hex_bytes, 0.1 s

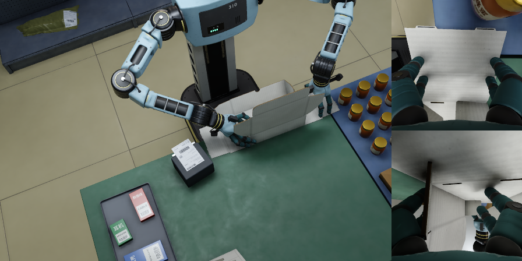R 29 1556 875, 80 60 -3, 0 5 100, 86, tips 18 -50 131, 19 52 131, -19 44 132, -19 -50 132. L 306 1573 1010, 1 100 1, 36 0 -93, 105, tips 18 61 131, 19 -60 131, -19 -60 131, -19 61 131. Base. Camera 2368, -10 86 50, 99 12 0

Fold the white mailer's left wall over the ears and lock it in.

8008008008008008005EE8008008008007F28008007F280080081B80080080080080080080031B800800800800800800800800800800800800800800800
